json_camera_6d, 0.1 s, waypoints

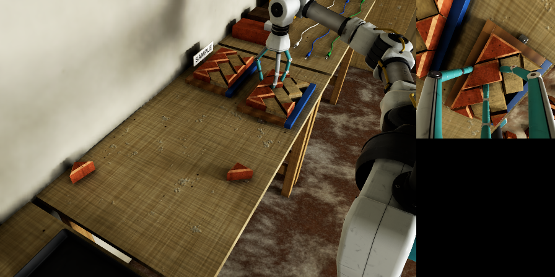R 248 -221 1286, 0 73 68, 87 34 -37, 60, tips 0 -42 200, 37 24 200, -20 12 202. Base. Camera 774, 0 -73 -69
{"arm": {"position": [0.248, -0.221, 1.286], "rotation": [0.502, -0.593, 0.630, 0.865, 0.342, -0.367], "gripper": 0.060, "thumb": [0.000, -0.042, 0.200], "index": [0.037, 0.024, 0.200], "middle": [-0.020, 0.012, 0.202]}, "base": [0.000, 0.000, 0.000]}

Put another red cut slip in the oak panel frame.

{"arm": {"position": [0.248, -0.219, 1.288], "rotation": [0.502, -0.593, 0.630, 0.865, 0.343, -0.366], "gripper": 0.046, "thumb": [0.000, -0.039, 0.198], "index": [0.033, 0.020, 0.199], "middle": [-0.014, 0.007, 0.198]}, "base": [0.000, 0.000, 0.000]}
